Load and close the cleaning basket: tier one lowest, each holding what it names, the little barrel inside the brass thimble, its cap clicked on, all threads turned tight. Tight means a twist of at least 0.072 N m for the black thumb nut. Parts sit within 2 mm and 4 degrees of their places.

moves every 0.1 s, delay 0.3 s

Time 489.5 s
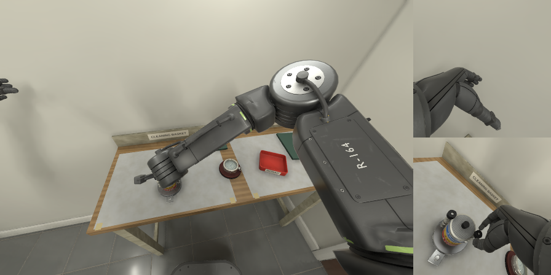C544 R474606318500600500484500599011t512522604i513556605m505536560r492533553l482533547e544528309 L373535337555522581583497444080t513510603i518411604m503410605r489410602l476412586e374564224

R501498500501461501500l500500501e528509502
R500498500l501500502
hold
hold
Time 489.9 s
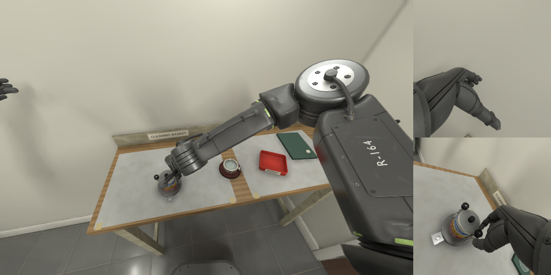C544 R474607318501600499430501571012t512522604i513557605m505536562r492533555l482533548e558528309 L373535337555522581583497444080t513510603i518411604m503410605r489410602l476412586e374564224

hold
Rt500501500i499498500
Rt500504500i500496500
Ri500495500
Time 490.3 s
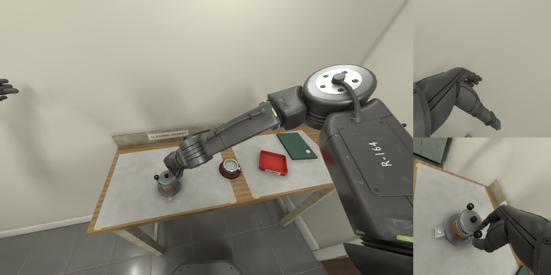C544 R474607318501600501419500559012t512522604i513557605m505536562r492533555l482533550e561530310 L373536337555522581583497444080t513510603i518411604m503410605r489410602l476412586e374564224

Rt500504500i500495500
Rt500503500i500495500
Rt500501500i500499500
Rt501507498i502491497m500500499
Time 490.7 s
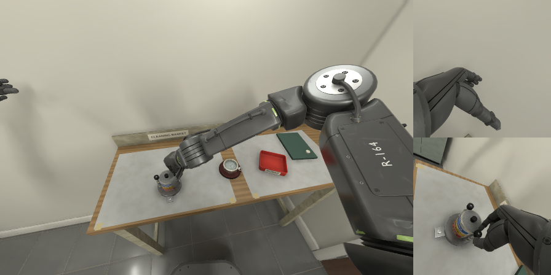C544 R474607318500600500419500559008t512525604i513554605m505536562r492533555l482533550e561530310 L373536337555522581583497444080t513510603i518411604m503410605r489410602l476412586e374564224

Rt502517494i503482492m500500497r500500498l500500498
Rt503525489i505474487
Ri505476488m500500497r500500497
R502499498500502500500i505476489m500500497l501500498
R502499498500520500500r500500498e489502501
R501500499500541500500m500500497r500500498l501500498
R501500499500559500500e461506502
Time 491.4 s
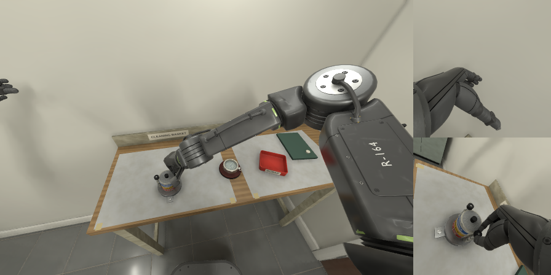C544 R474607318500600500419500559003t512528604i513550605m505536559r492533553l482533548e561530310 L373536337555522581583497444080t513510603i518411604m503410605r489410602l476412586e374564224

R501499499501565500500t505523490i505475488m500500497r500500498l500500498e448496497
R502499499501549500500e455490494
R501499498501528500500t509523490m500500498r500500498l500500498
hold
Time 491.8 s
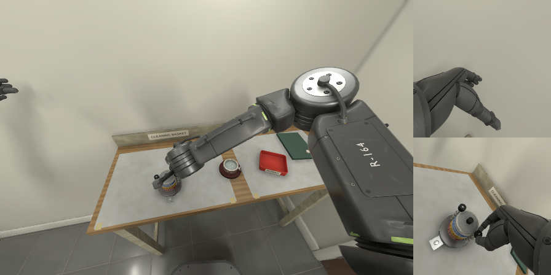C544 R474607318501600499453501588002t509529603i513551605m505537556r492533551l483533546e556531310 L373535337555522581583497445080t513510603i518411604m503410605r489410602l476412586e374564224

Rt513523491m500501499r500501499l500501499
hold
hold
Rt508513496i502487495
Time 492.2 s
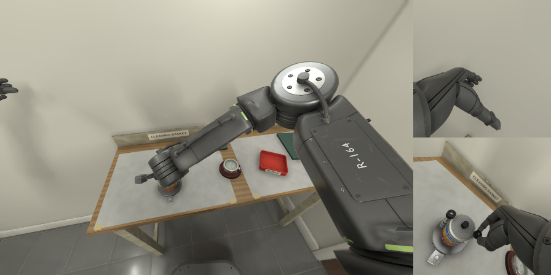C544 R475607318500600500486500599001t506529603i514550605m505537554r492533549l482533544e545529309 L373535337555522581583497444080t513510603i518411604m503410605r489410602l476412586e375564224

Rt500501500i500499500m500499500l500499500
Rt500499500i500501500r500499500
R501499498t500499500i500501500
Rt500498499i499501499
Rt500497500i499501500
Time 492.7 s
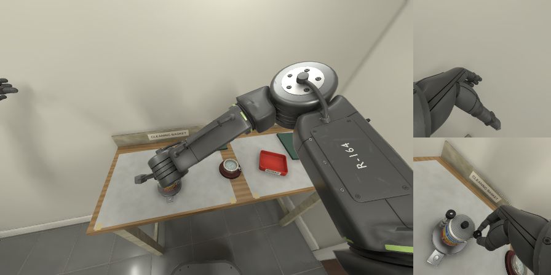C544 R474607318500600500486500599003t506529603i514550605m505537553r492534548l482534544e545528309 L373535337555522581583497444080t513510603i518411604m503410605r489410602l476412586e374564224

Rt500496500i499502500
Rt500497500i500502500
Rt500499500
Rt502499501m500500503r500500501l500500501
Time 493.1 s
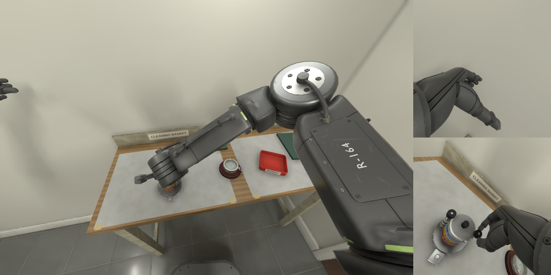C544 R474606318500600500486500599006t506526603i513553605m505537553r492533548l482533544e545528309 L373535337555522581583497444080t513510603i518411604m503410605r489410602l476412586e374564224

Rt505499501m500500505r500500503
Rt505499501m500500506l500500503
Rt504499501i499501500m500500502r499501504l500500503
Rt503499500m500500502r499501503
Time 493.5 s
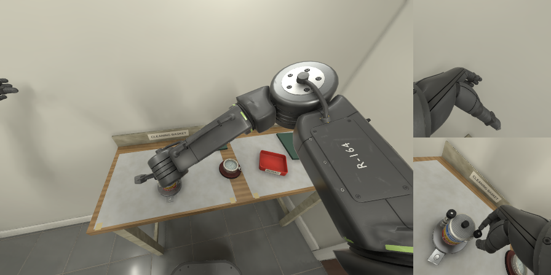C544 R474606318500600500486500599010t506524603i513555605m505536555r492533549l482533544e545528309 L373535337555522581583497444080t513510603i518411604m503410605r489410602l476412586e374564224

Rm500500502r500501503
Rm500500504r500500502l500500501
R501499499t501499500i500501500m500500502r500500502l500500501
R501493499m500500502e497490496
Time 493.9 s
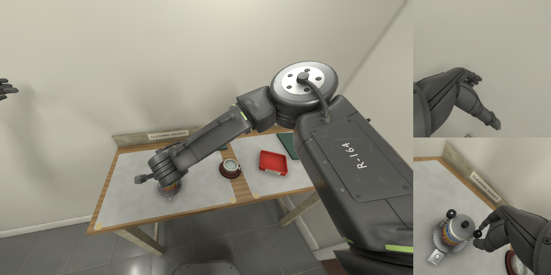C544 R474606318500600500486500599011t512522604i513556605m505536559r491534553l482533547e545528309 L373535337555522581583497444080t513510603i518411604m503410605r489410602l476412586e374564224

R501487499500498500500l501500501e500485495
R499483499500493500500l501500501e504484495
R497484498500487500500e509489497
R494488498500482500500l500500501e510494499
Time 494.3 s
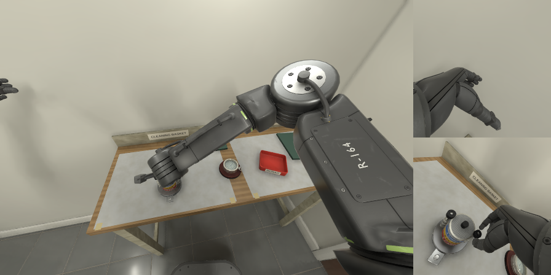C544 R474606318500600500486500599012t513522604i513557605m505536562r492534555l482533548e544528308 L373535337555522581583497444080t513510603i518411604m503410605r489410602l476412586e374564224

R492492497500479500500e510497500
R490495497500477500500e509500501
R490497497500477501500e508501501
R490498497500477501500
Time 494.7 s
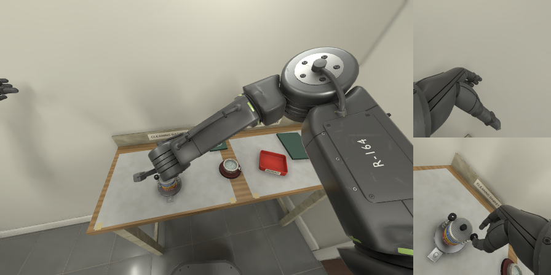C544 R473601318501600500471500596013t513522604i513558605m505536562r492534555l482533549e547523307 L373535337555522581583497444080t513510603i518411604m503410605r489410602l476412586e374564224

R491499497500477501500
R491499498500477501500
R491499498500477500500
R491499497500477500500
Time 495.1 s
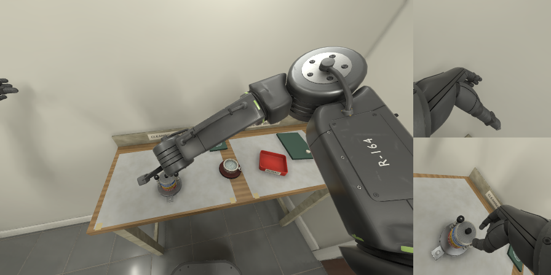C544 R469600317501600500447500585013t513522604i513558605m505536562r492534555l482533550e549523307 L373535337555522581583497444080t513510603i518411604m503410605r489410602l476412586e374564224

R491499497500477500500
R491499497500477501500e501500500
R491500497500477501500
R491500497500477500500
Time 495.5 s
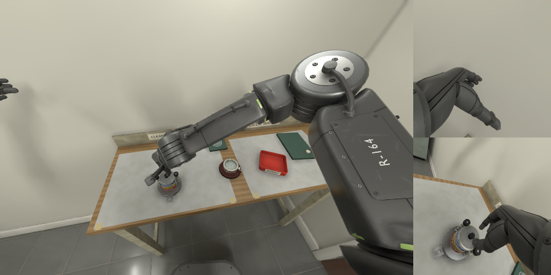C544 R466600316501600500426501568013t513522604i513558605m505536562r492534555l482533550e552524308 L373535337555522581583497444080t513510603i518411604m503410605r489410602l476412586e374564224

R491500497500477500500
R490500498500477500500
R490501497500477501500
R490503497500478501500
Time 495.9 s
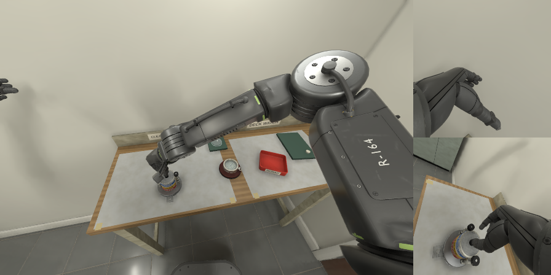C544 R462600315501600500411501546013t513522604i513558605m505536562r492534555l482533550e552524308 L373535337555522581583497444080t513510603i518411604m503410605r489410602l476412586e374564224

R491506497500479501500
R494509498500482501500
R497511498500486500500
R500512499500491500500e497516504
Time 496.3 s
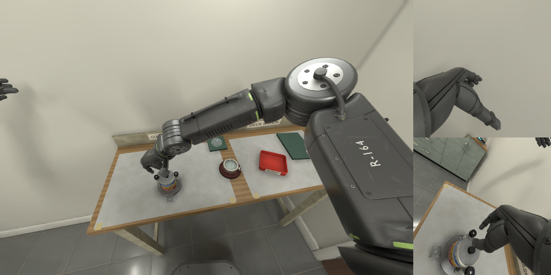C544 R459601315501600500402501521013t513522604i513558605m505536562r492534555l482533550e551527309 L373535337555522581583497445080t513510603i518411604m503410605r489410602l476412586e374564224

R501512499
R501509499
hold
hold
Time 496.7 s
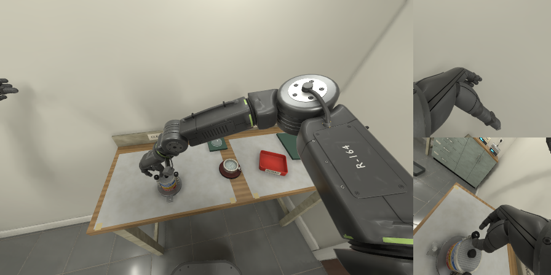C544 R457605315500600500400500506013t513522604i513558605m505536562r492534555l482533550e550534311 L373535337555522581583497444080t513510603i518411604m503410605r489410602l476412586e374564224

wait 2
Rt500501500i500498500
Rt500508498i501491498m500501499r500500499
Rt500502500i500498500m500501500r501500500
R502499498t501509498i501491498m500500499r500500499l500500499
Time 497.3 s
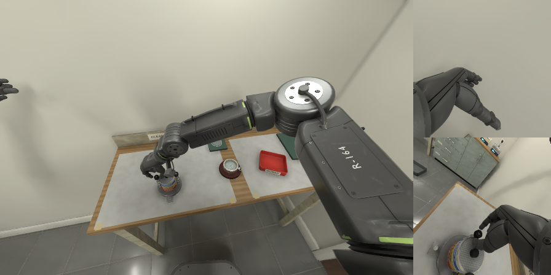C544 R457607315500600500400500505013t513522604i513558605m505536562r492534555l482533550e550536311 L373536337555522581583497444080t513510603i518411604m503410605r489410602l476412586e374564224

Rt500497501i499504501m500500501r500500501l500500501
hold
Rt500495502
Rt500497501
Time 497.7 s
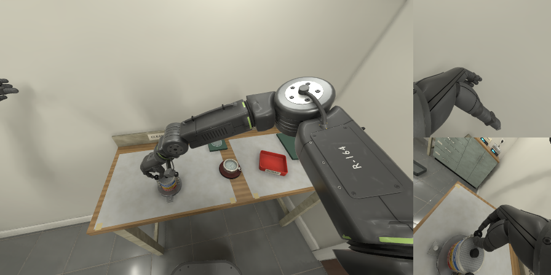C544 R457607315500600500400500505006t513526603i513553605m506537562r492534555l482533549e550535311 L373536337555522581583497444080t513510603i518411604m503410605r489410602l476412586e374564224

Rt500499500
hold
Rt500504500i500497500
Rt500505500i501494500
Rt500505500
Rt500505500i501494500
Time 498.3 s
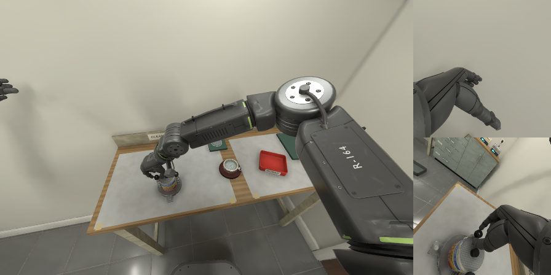C544 R458607314500600500400500505012t513522604i512556605m506537563r492534556l482533550e550535311 L373536337555522581583497444080t513510603i518411604m503410605r489410602l476412586e374564224

Rt500505500i500499500
Rt500503499i500494498r500500499l500500499
Rt501507497i502490496m500500498r500500498l501500498
Rt501511496i502485495m500500497r500500497
Rl501500498
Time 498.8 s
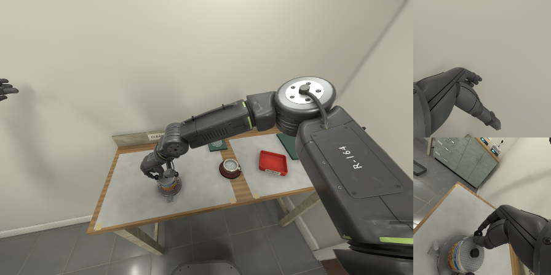C544 R458607314500600500400500505005t513527605i513553606m506537563r492534556l482533550e550535311 L373536337555522581583497444080t513510603i518411604m503410605r489410602l476412586e374564224

Ri502487496m500500497r500500498l500500498
Rm500500497r500500498l500500498
Rr500500498l500500498
Rm500500497r500500498
Rr500500498l500501498
hold
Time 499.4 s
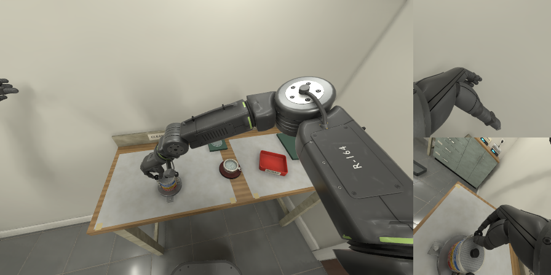C544 R458607314500600500400500505004t512528604i513552606m506537558r492534552l482533547e550535311 L373536337555522581583497444080t513510603i518411604m503410605r489410602l476412586e374564224

Rm500500498r500500498l500501498
hold
hold
Rm500501498r500501499l500501499
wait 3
Rt502511497r499501499
hold
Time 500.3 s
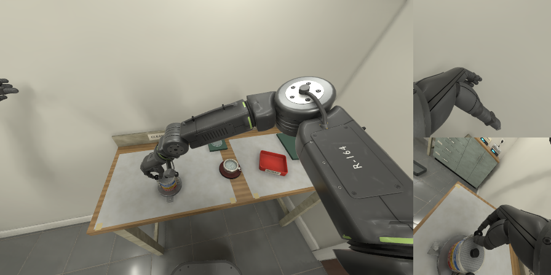C544 R458607314500600500400500505005t513528604i513552606m506538553r492534548l482535543e550535311 L373536337555522581583497444080t513510603i518411604m503410605r489410602l476412586e374564224

hold
Rt501507498i501493498m500500501r500499501l500500501
Rt500496500i500503500m500500502r501499502
Rt499495500i501505500r501499503l500499502
Rt495497500i505503500m500500502
Rt491500500i509499500m500500502r500500502l501499502
Rt489505500i511495500
Rt492506500i507494500m500500502r500500502
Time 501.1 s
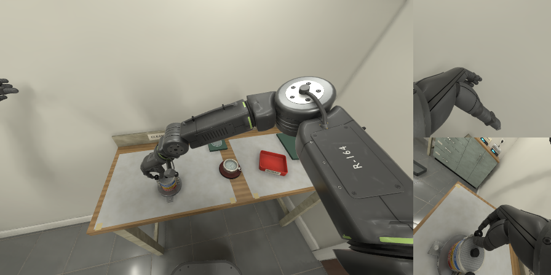C544 R458607314500600500400500505009t512525604i514555606m506538554r492534550l482535545e550535311 L373536337555522581583497444080t513510603i518411604m503410605r489410602l476412586e374564224

Rt499508500i501492499
Rt506511499i495489497l500500501
Rt510513498i493487496
Rt511508499i495491497
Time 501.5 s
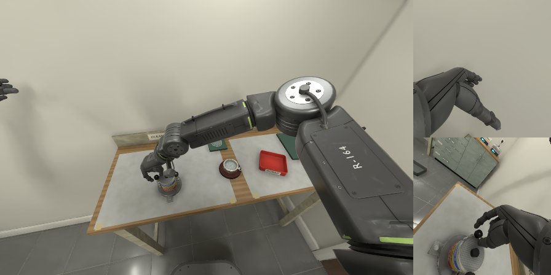C544 R458607314500600500400500505004t501528605i525551606m506538557r492534552l482534546e550535311 L373536337555522581583497444080t513510603i518411604m503410605r489410602l476412586e374564224

Ri496492497m500500501
Rt511508498
Rt511509497i496491496r500500501
Rt510511496
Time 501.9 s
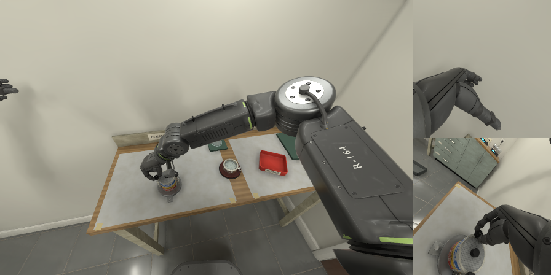C544 R457607314500600500400500505000t504531605i521548606m506538557r492534552l482534547e550535311 L373536337555522581583497444080t513510603i518411604m503410605r489410602l476412586e374564224

Rt510512495i496490495
hold
Ri497488495
Ri498487496
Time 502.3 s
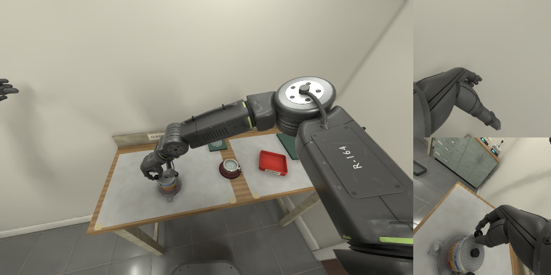C544 R457607314500600500400500505002t509529605i519550606m506538558r492534553l482534547e550535311 L373536337555522581583497444080t513510603i518411604m503410605r489410602l476412586e374564224

Rt502499500i497501500
Rt501496500i499504500
Rt500495500i500504500
Rt497497500i503503500
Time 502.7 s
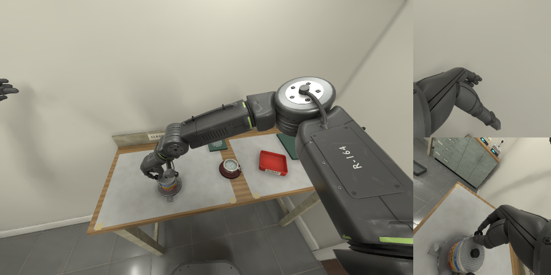C544 R457607314500600500400500505004t514528605i513552606m506538558r492534553l482534547e550535311 L373536337555522581583497444080t513510603i518411604m503410605r489410602l476412586e374564224

Rt491500500i507500500
Rt488504500i511497500
Rt489506500i510494500
Rt496507499i505493499
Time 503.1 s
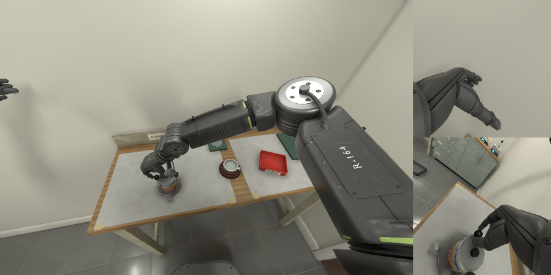C544 R458607314500600500400500505011t512524605i514556606m506538558r492534553l482534547e550535311 L373536337555522581583497444080t513510603i518411604m503410605r489410602l476412586e374564224

Rt504510499i498490498
Rt510513497i494487496
Rt512508499i494490497
hold
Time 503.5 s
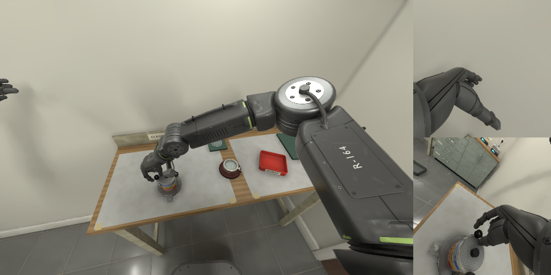C544 R458607314500600500400500505001t501530605i525549606m506538558r492534553l482534547e550535311 L373536337555522581583497444080t513510603i518411604m503410605r489410602l476412586e374564224

hold
Rt511509497i496491496
Ri496491496
Rt511511496i496490496
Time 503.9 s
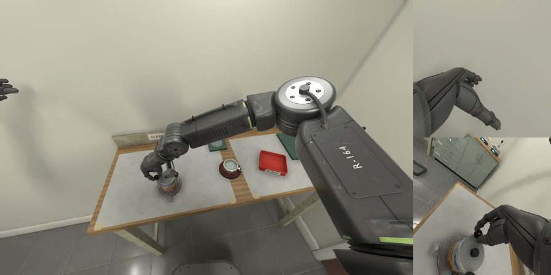C544 R457607314500600500400500505000t505531605i521548606m506538558r492534553l482534547e550535311 L373536337555522581583497444080t513510603i518411604m503410605r489410602l476412586e374564224

Rt511512495i496489495
hold
hold
Rt505499500i497501500
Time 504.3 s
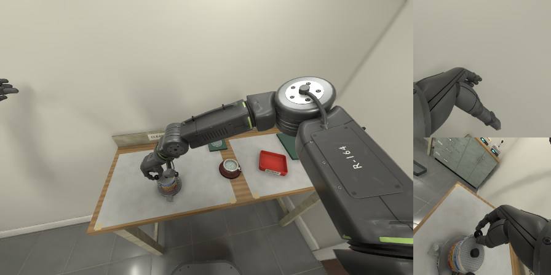C544 R457607314500600500400500505002t507529605i518549606m506538558r492534553l482534547e550535311 L373536337555522581583497444080t513510603i518411604m503410605r489410602l476412586e374564224

Rt504497500i497503500
Rt503495500i497505500
Rt500497500i500504500
Rt495498500i506501500
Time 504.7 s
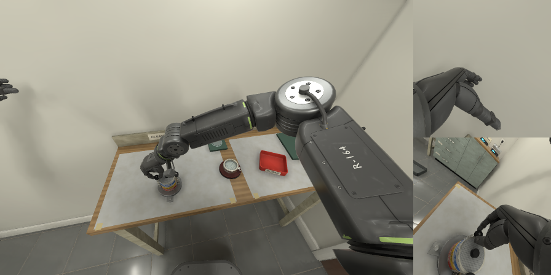C544 R458607314500600500400500505005t511527604i514552606m506538558r492534553l482534547e550535311 L373536337555522581583497444080t513510603i518411604m503410605r489410602l476412586e374564224

Rt490502500i510498500
Rt488505500i511495500
Rt492507500i507494500
Rt500509499i501491498
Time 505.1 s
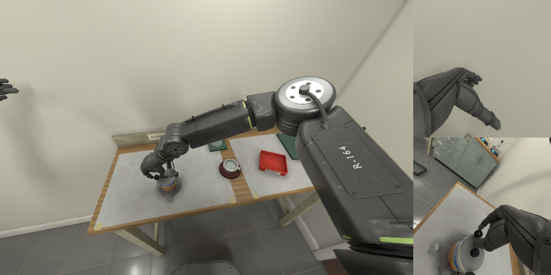C544 R458607314500600500400500505011t510523605i516556606m506538558r492534553l482534547e550535311 L373536337555522581583497444080t513510603i518411604m503410605r489410602l476412586e374564224

Rt508512499i495488497
Rt511513498i494487496
Rt511508499i495492497
hold
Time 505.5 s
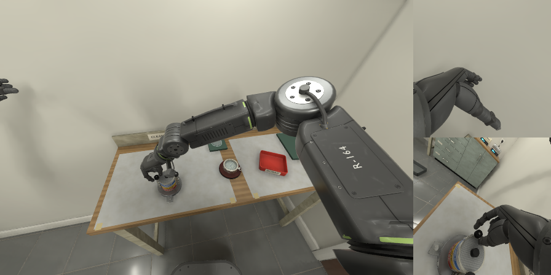C544 R458607314500600500400500505000t502531604i524548605m506538558r492534553l482534547e550535311 L373536337555522581583497444080t513510603i518411604m503410605r489410602l476412586e374564224

Rt511508498
Rt511509497i496491496
Ri496491496
Rt511510496i496490496
